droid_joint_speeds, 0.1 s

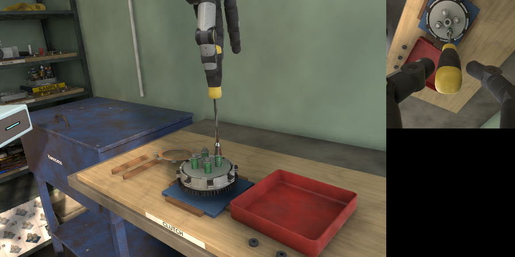R joints 11 23 16 93 -7 65 -73, 727 5 306, 0 0 -100, 19 98 0, 41, tips 0 -33 176, 30 125 157, 0 31 178, -30 124 157. Torso joints 498. Camera 723 -590 371, -7 94 -32, 100 5 -7

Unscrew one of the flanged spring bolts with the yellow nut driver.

[-0.23, -0.03, -0.31, 0.02, 0.13, -0.01, 1.53, 0.73, 0.000, 0.000, 0.000, 0.000, 0.000, 0.000, 0.000, 0.000, 0.000, 0.000, 0.000, 0.000, 0.000]
